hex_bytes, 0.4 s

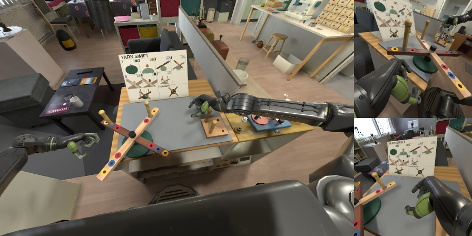R 74 437 374, -70 71 -9, -15 -2 99, 27, tips 15 17 124, 15 76 125, 6 43 74, -10 40 66, -21 40 59. L -402 547 221, 70 64 -32, -42 0 -91, 29, tips 16 -16 107, 16 -77 107, 6 -43 74, -10 -40 66, -21 -39 59. Head -9 53. Camera 624, 0 80 60, 100 0 0

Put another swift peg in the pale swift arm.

51767855380880581BB808008008008008008008008008008008008007FC7F280B8057FE803800800800B24800800800800800800800800800800800800800800800800800
